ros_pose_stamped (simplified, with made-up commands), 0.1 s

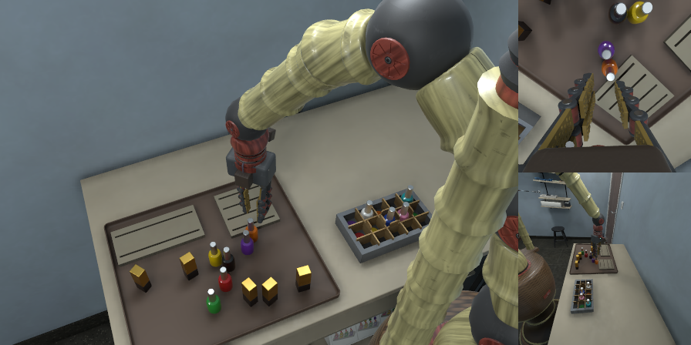R 418 375 126, 0 0 -100, 42 91 0, 28. Base. Camera -234 344 1011, 65 2 -76, -1 -100 -3
pose: {position: {x: 0.4185, y: 0.3749, z: 0.1265}, orientation: {x: 0.216, y: 0.976, z: -0.002, w: 0.002}}
gripper: {position: 0.0284}
base: {forward: 0.0000, left: 0.0000, turn_left: 0.000}

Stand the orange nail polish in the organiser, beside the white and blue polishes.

pose: {position: {x: 0.4173, y: 0.3856, z: 0.1133}, orientation: {x: 0.206, y: 0.979, z: 0.000, w: 0.000}}
